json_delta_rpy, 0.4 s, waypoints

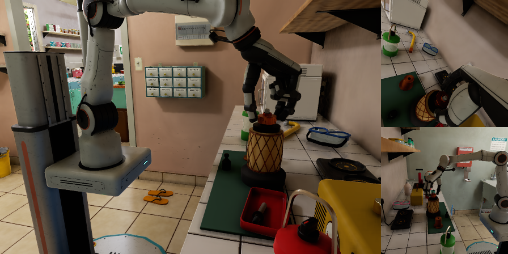R 645 -83 204, 1 -1 -100, 86 51 1, 60, tips 21 26 177, 33 107 178, 9 107 178, -14 57 93, -31 56 84. Base. Camera 600 -743 342, -24 93 -27, 97 24 -1

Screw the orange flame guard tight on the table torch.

{"arm": {"position": {"x": 0.6, "y": -0.3, "z": -0.9}, "rotation": {"roll": 0.3, "pitch": 0.4, "yaw": 36.3}, "grip": 0.38, "thumb": {"thumb_x": 0.0, "thumb_y": 4.0, "thumb_z": 0.0}, "index": {"index_x": 0.0, "index_y": -3.0, "index_z": -1.0}, "middle": {"middle_x": 0.0, "middle_y": -3.0, "middle_z": -1.0}, "little": {"little_x": 0.7, "little_y": -0.1, "little_z": -0.4}}, "base": {"forward": -0.2, "left": 0.0, "turn_left": 0.0}}
